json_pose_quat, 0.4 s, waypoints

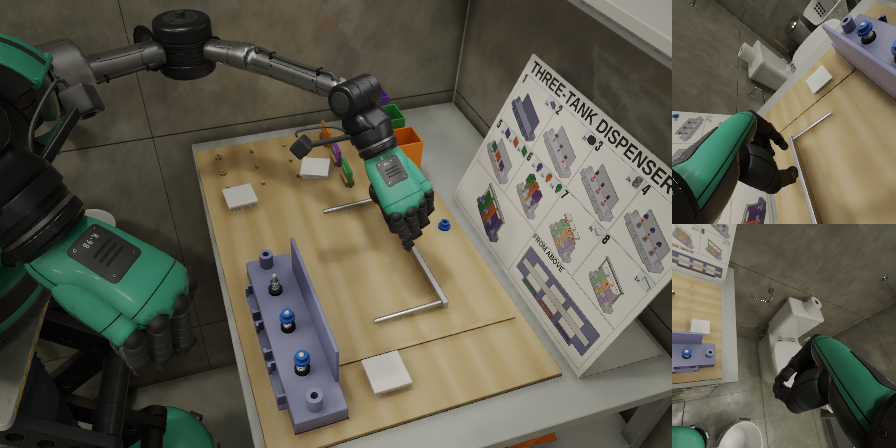R 312 -237 321, 0 1 -100, 90 -44 -1, 0, tips 15 37 123, 17 49 125, 7 44 68, -10 41 61, -22 40 55. L 602 78 111, 23 6 -97, -27 96 -1, 15, tips 15 -26 125, 15 -68 126, 6 -44 74, -10 -40 66, -22 -39 59. Base. Camera 413 -546 729, 10 73 -68, 99 -14 0
{"right": {"position": [0.312, -0.237, 0.321], "rotation": [0.004, -0.847, -0.531, 0.000], "gripper": 0.000, "thumb": [0.015, 0.037, 0.123], "index": [0.017, 0.049, 0.125], "middle": [0.007, 0.044, 0.068], "ring": [-0.010, 0.041, 0.061], "little": [-0.022, 0.040, 0.055]}, "left": {"position": [0.602, 0.078, 0.111], "rotation": [0.119, -0.138, 0.983, 0.014], "gripper": 0.015, "thumb": [0.015, -0.026, 0.125], "index": [0.015, -0.068, 0.126], "middle": [0.006, -0.044, 0.074], "ring": [-0.010, -0.040, 0.066], "little": [-0.022, -0.039, 0.059]}, "base": [0.000, 0.000, 0.000]}

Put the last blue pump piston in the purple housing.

{"right": {"thumb": [0.015, 0.040, 0.122], "index": [0.017, 0.051, 0.125], "middle": [0.007, 0.044, 0.069], "little": [-0.021, 0.040, 0.055]}, "left": {"position": [0.711, 0.187, 0.063], "rotation": [0.114, -0.165, 0.979, 0.026], "thumb": [0.015, -0.025, 0.125], "index": [0.014, -0.067, 0.126], "middle": [0.006, -0.044, 0.073], "ring": [-0.010, -0.040, 0.065], "little": [-0.021, -0.039, 0.059]}}
